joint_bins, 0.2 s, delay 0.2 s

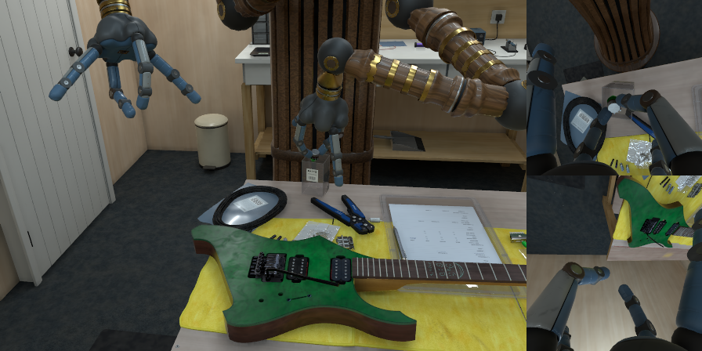R joints -40 111 86 119 102 95 44, 687 -321 1259, 50 29 -82, 42 75 51, 29, tips 0 -24 179, 146 0 157, 0 25 179, -146 0 157. L joints 36 68 -90 138 -92 94 -136, 347 7 1025, -26 -17 -95, -53 85 0, 17, tips 0 18 178, 128 0 172, 1 -19 178, -128 0 172. Torso joints 383. Camera 1503 80 1532, -88 -17 -45, -17 99 -4

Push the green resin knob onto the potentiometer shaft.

128 128 128 128 128 128 128 39 128 128 128 128 128 128 128 128 128 128 128 128 129 125 128 128 126 130 127 2 128 128 128 128 128 128 128 128 128 128 128 128 128
